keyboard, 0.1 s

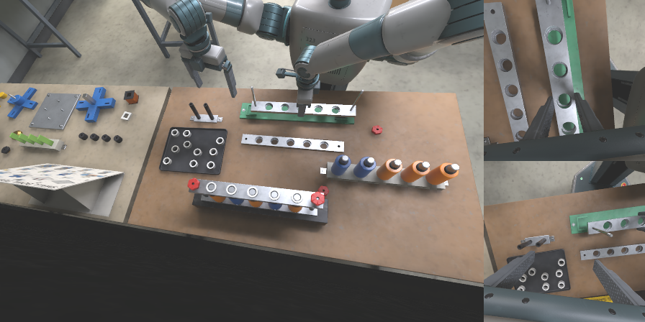R -188 603 536, 0 100 0, 90 0 -43, 128. L 113 771 538, 0 99 11, 16 -11 98, 44. Base. Camera 844, -15 91 39, 99 16 0

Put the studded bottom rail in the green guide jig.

L> a5 f6 w5 x10
